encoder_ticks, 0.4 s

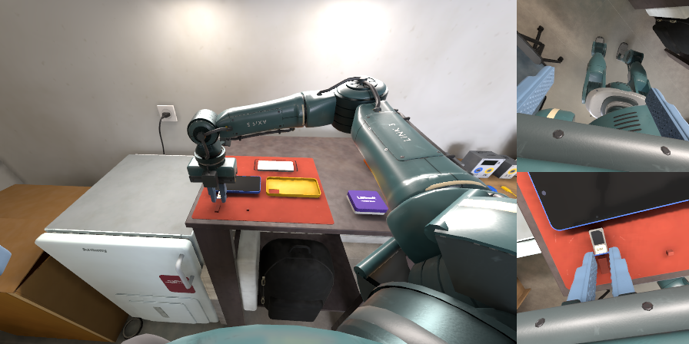R joints 102 33 -106 97 -81 80 -86, 476 -134 29, 1 -1 -100, -54 -84 0, 17. L joints 146 44 -95 121 -38 98 -101, 250 144 278, 0 0 -100, 0 -100 0, 110. Torso joints 480. Base. Head -30 38. Camera 104 -44 399, 68 -40 -61, -51 -86 0
3213,2425,844,3149,1124,2961,1071,17,3713,2552,965,3429,1619,3163,900,110,480,0,0,2048,1702,2475

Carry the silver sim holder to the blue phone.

3204,2424,841,3144,1116,2953,1068,15,3712,2552,964,3430,1619,3163,900,110,480,0,0,2048,1703,2475
